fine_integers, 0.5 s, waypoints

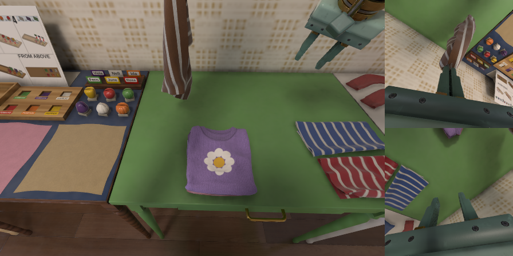R 569 -279 1082, 31 3 -95, 47 86 18, 40. L 625 26 1294, 43 -1 -90, -29 94 -15, 2. Base. Head 0 50. Camera 172 0 1299, 64 0 -77, 0 -100 0
56891,-27937,108185,7327,27420,1633,4011,62485,2574,129446,-4483,26694,-1171,221,0,0,0,6,8728

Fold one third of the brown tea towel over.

56961,-27953,108227,7345,27503,1604,4011,62656,2555,129485,-4516,26683,-1175,0,0,-8,-1,12,8725
